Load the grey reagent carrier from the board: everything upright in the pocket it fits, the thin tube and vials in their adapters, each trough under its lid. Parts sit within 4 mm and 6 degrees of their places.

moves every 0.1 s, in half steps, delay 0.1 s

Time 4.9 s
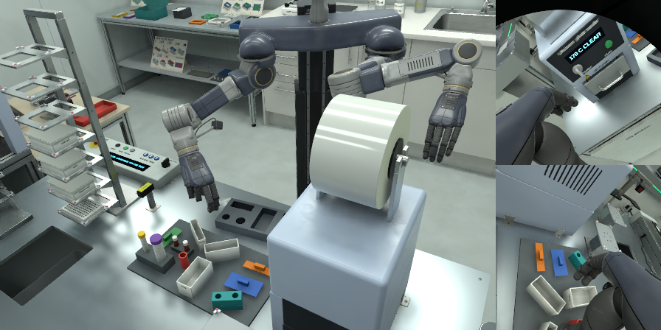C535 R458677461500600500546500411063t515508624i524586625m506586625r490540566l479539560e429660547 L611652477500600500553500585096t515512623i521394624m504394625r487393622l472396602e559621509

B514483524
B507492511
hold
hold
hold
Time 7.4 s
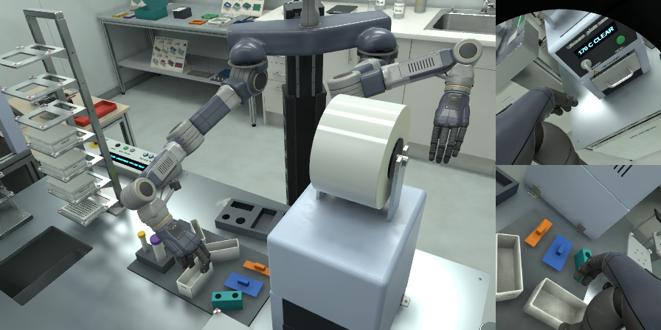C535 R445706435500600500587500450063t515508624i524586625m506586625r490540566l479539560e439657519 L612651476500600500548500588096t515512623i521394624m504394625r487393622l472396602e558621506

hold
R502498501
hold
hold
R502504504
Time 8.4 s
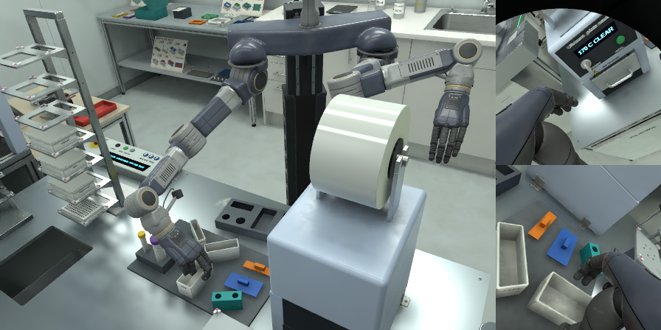C535 R445713435500600500586500450063t515508624i524586625m506586625r490540566l479539560e440660519 L612651476500600500548500588096t515512623i521394624m504394625r487393622l472396602e558621506

hold
hold
hold
Rt500509500i500492500m500492500
Rt500502500i500499500m500499500
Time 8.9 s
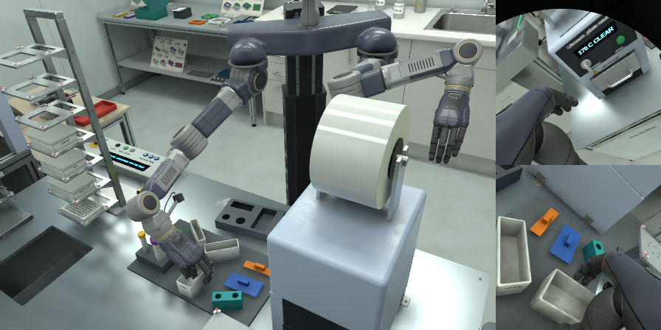C535 R445714435500600500586500450060t515509624i524584625m506584625r490540566l479539560e441660519 L612651476500600500548500588096t515512623i521394624m504394625r487393622l472396602e558621506

R502498501500498500500t500509500i500496500m500496500r500500498l500500498
Rt500504500i500495500m500495500r500500499l500500499
Ri500495500m500495500r500500501
R502498504t500503500i500495500m500495500r500500501l500500501
Ri500499500m500498500
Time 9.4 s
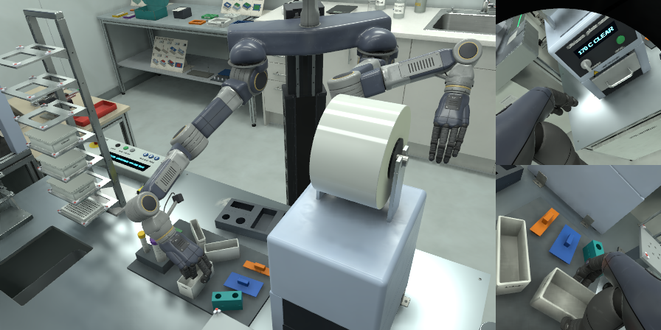C535 R445714435500600500587500451047t515515625i524578626m506578626r490540566l478539559e441660518 L612651476500600500548500588096t515512623i521394624m504394625r487393622l472396602e558621506

Rt501512498i500495499m500495498r500500498l501501499
Rt502521496i499491499m500492498r500500497l501501497
Rt502522495i499490498m500490497
Rt501522495i499488498m500488497r500500497l501500498
Rr500500497l500500498
Rl500500498
Rr500500497l500500498
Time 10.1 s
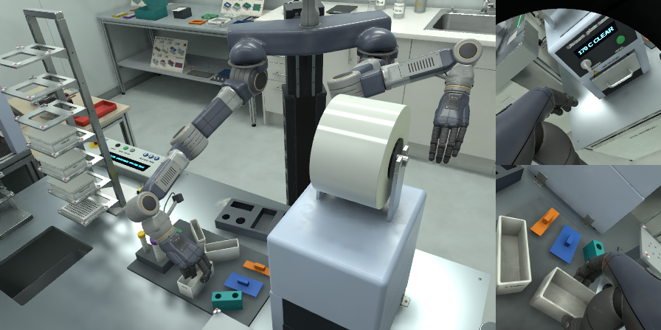C535 R445714435500600500587500451044t515518624i524577625m506577625r490540561l479540555e441660518 L612651476500600500548500588096t515512623i521394624m504394625r487393622l472396602e558621506

hold
R503490502r500501497l500501498
R503476502
R507454508
R513430515r500501498l500501498
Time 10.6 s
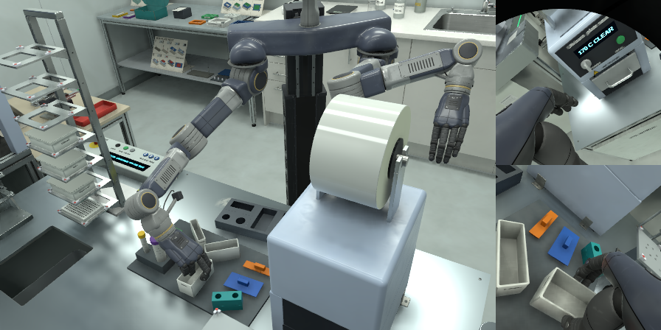C535 R446709435500600500587500450044t515518624i524577625m506577625r490541558l478541553e439659519 L612652476500600500548500588096t515512623i521394624m504394625r487393622l472396602e558621506

R527420531499500502500
R542422547497498500500e466506544
R553436562497498500500r499501499
R563452572499498502500
R568466575499496502500
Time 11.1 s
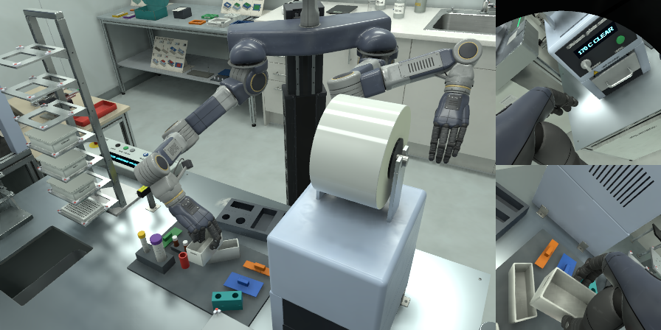C535 R457691448498600498587500451044t515518624i524577625m506577625r490542556l478542551e431663532 L612651476500600500548500588096t515512623i521394624m504394625r487393622l472396602e558621506

R571476578497496500500
R573486579e494530546 L502500501
R573492579498496499500
R573496579497496500500
R573502579497496500500
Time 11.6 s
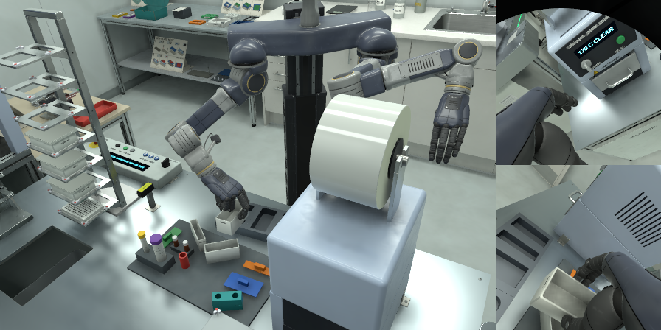C535 R476687470497600494589500454044t515518624i524577625m506577625r490542556l478542551e431672545 L612651476500600500548500588096t515512623i521394624m504394625r487393622l472396602e558621506

R571514578497496500500
R570526577e518540542
R560538567499498502500
R543550549
R527552531500498500500
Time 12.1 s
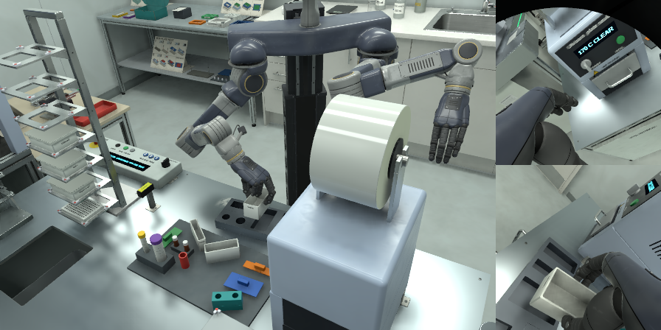C535 R493696488496600492590500456044t515518624i524577625m506577625r490542556l478542551e437684558 L612651476500600500548500588096t515512623i521394624m504394625r487393622l472396602e558621506

R513542515
R505530506
R502520501
R502512501
R500506503
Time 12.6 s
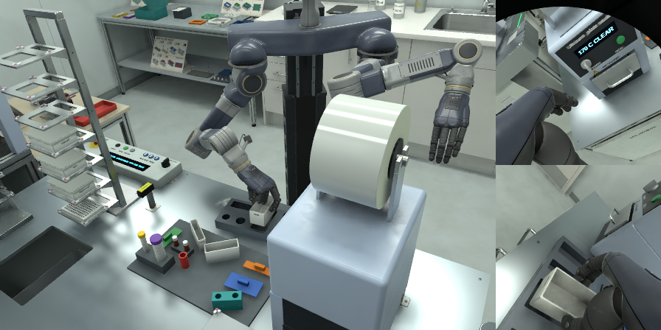C535 R494705490496600492590500457044t515518624i524577625m506577625r490542556l478542551e441689563 L612651476500600500548500588096t515512623i521394624m504394625r487393622l472396602e558621506

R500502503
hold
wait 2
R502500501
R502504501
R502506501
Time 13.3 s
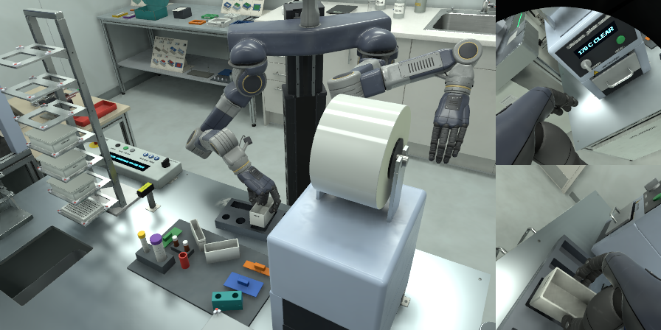C535 R494706489497600492590500457044t515518624i524577625m506577625r490542556l478542551e442689563 L612651476500600500548500588096t515512623i521394624m504394625r487393622l472396602e558621506

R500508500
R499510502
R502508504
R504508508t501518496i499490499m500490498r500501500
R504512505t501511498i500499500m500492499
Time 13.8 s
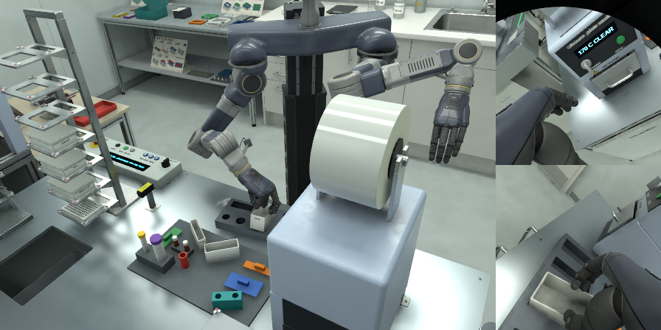C535 R495707490497600492590499457031t515524623i523566624m506575624r490542556l478542551e443690565 L612651476500600500548500588096t515512623i521394624m504394625r487393622l472396602e558621506

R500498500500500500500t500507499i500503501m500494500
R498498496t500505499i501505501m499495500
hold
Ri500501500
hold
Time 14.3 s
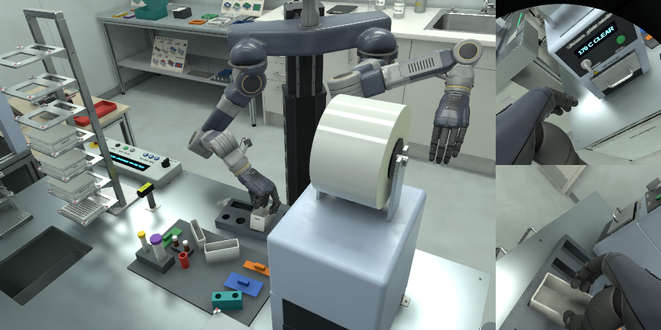C535 R495707490497600492590499457033t515524624i523569625m506574625r490543556l478542551e443690565 L612652476500600500548500588096t515512623i521394624m504394625r487393622l472396602e558621506

hold
R500498500m500496499
R502496501499500502500t500501500i500504501m500499500r500499502l500499501
R502496507492500507500t500491501i501511501m500506500r500499504l500499503
R506498512484502511500t500485501i501515501m500511500r500497507l501498507
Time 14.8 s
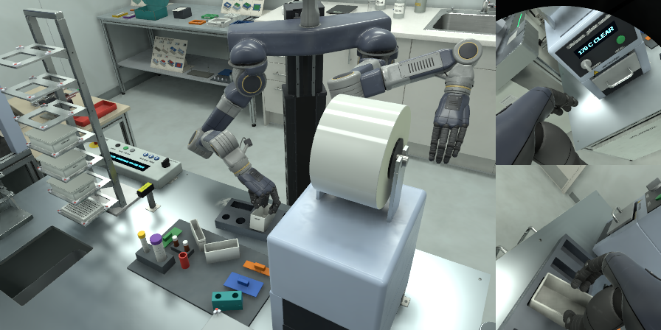C535 R495707490495599489590500457036t515523624i523573625m506575625r490542558l478541552e443690565 L612652475500600500548500588096t515512623i521394624m504394625r487393622l472396602e558621506

R507500513480502512500t500485500i501512500m500511500r500498507l501499504
R507500513480502512500i500507500r500499505
R505500506487500507500l500500502
Rr500500502
hold
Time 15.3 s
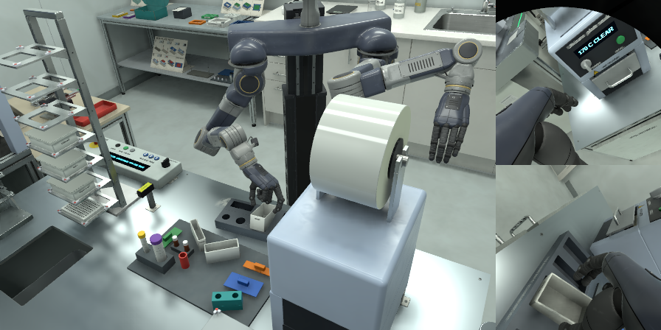C535 R496707491487596476590501456062t515508624i524586626m506585625r490540565l478540558e447693572 L612651476500600500548500588096t515512623i521394624m504394625r487393622l472396602e558621506

Rl500500501
R500498503l501500501
hold
R499498504
hold
hold
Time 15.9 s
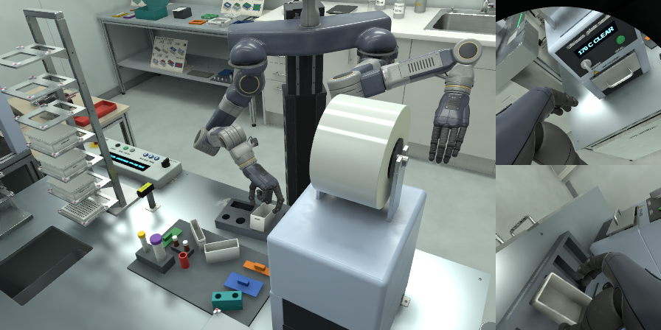C535 R495707492487596476590501456063t515508624i524586626m506585625r490540566l479540559e447693572 L612651476500600500548500588096t515512623i521394624m504394625r487393622l472396602e558621506

hold
R498504499
R498510496
R498516496
R498520496499500502500
R498516499
